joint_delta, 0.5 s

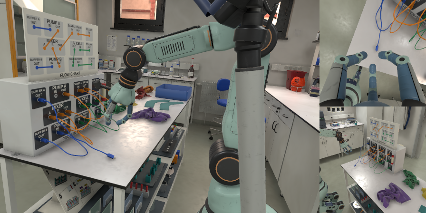R joints -4 -19 116 -8 50 102, 383 -1 198, 37 -7 -93, -8 -100 5, 32, tips 0 -24 147, 21 12 146, -21 12 147. Torso joints 145. Base. Camera 25 657 455, 26 -93 -25, -95 -29 8

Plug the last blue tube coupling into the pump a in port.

R479668412422714733501m500500500 B500500500
